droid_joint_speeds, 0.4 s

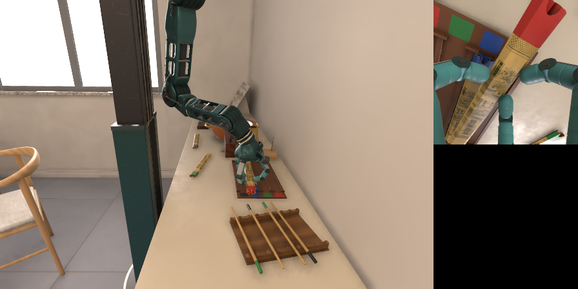R joints 45 -18 105 27 -55 135, 281 -143 50, 0 -1 -100, -99 15 0, 37, tips 0 -29 136, 22 13 135, -22 13 136. Torso joints 833. Base. Camera 107 -855 460, 8 93 -35, 100 -8 1

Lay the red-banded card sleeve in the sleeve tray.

[-0.94, 0.32, -0.28, -0.57, 0.23, 0.99, 0.85, 0.000, 0.000, 0.000, 0.000, 0.000, 0.000, 0.000, 0.000, 0.000, 0.000, 0.000, 0.000, 0.000]
